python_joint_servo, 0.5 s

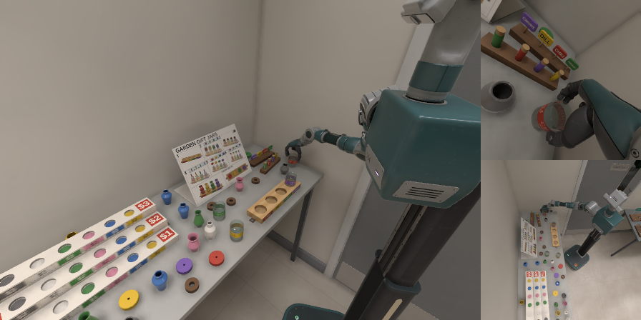R joints -24 37 45 70 47 -43 -17, 243 -700 67, -7 -10 -99, 82 -58 0, 63, tips 15 8 124, 24 86 126, 7 86 126, -10 41 66, -21 39 60. Torso joints 912. Base. Camera 349 553 780, 15 -84 -53, -98 -19 3
arm.servo_j([-0.422, 0.653, 0.789, 1.216, 0.812, -0.758, -0.298])
arm.gripper.move(0.063)
arm.move_thumb(0.015, 0.008, 0.124)
arm.move_index(0.024, 0.086, 0.126)
arm.move_middle(0.007, 0.086, 0.126)
arm.move_ring(-0.010, 0.041, 0.066)
arm.move_little(-0.021, 0.039, 0.060)
torso.move(0.912)
base.move(0.000, 0.000, 0.000)

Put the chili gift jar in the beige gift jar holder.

arm.servo_j([-0.417, 0.652, 0.786, 1.207, 0.814, -0.750, -0.302])
arm.gripper.move(0.053)
arm.move_thumb(0.015, 0.013, 0.124)
arm.move_index(0.024, 0.082, 0.126)
arm.move_middle(0.007, 0.080, 0.126)
